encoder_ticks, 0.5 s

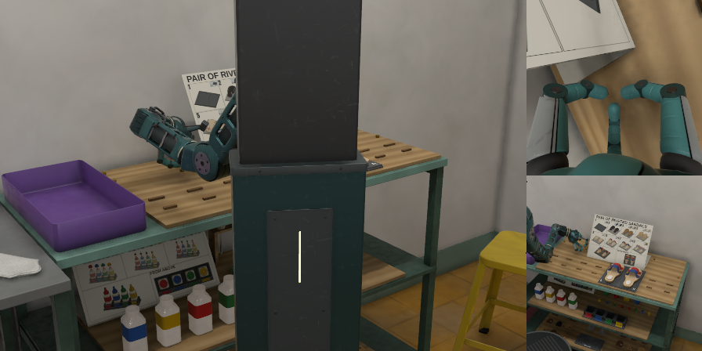R joints -42 31 76 -66 -80 -112, 581 222 43, 44 -26 -86, -74 43 -51, 22, tips 0 -19 137, 17 10 137, -17 10 136. Torso joints 585. Base. Camera -1283 152 636, 94 -7 -32, -8 -100 -1
1569,2400,2907,1293,1143,776,22,0,-19,137,17,10,137,-17,10,136,585,0,0,2048

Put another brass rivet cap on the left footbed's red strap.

1580,2470,2779,1287,1179,829,23,0,-19,137,17,10,137,-17,10,136,585,0,0,2048
